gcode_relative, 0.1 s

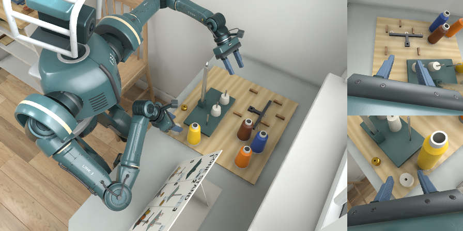R 343 92 832, 40 45 -80, 76 -65 1, 58. L 488 394 925, 62 -26 -74, -39 -92 1, 52. Base. Camera 600 -490 1770, -24 53 -81, 91 41 -1

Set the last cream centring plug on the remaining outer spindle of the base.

T1 G91 G1 X0.1 Y0.4 Z-6.1
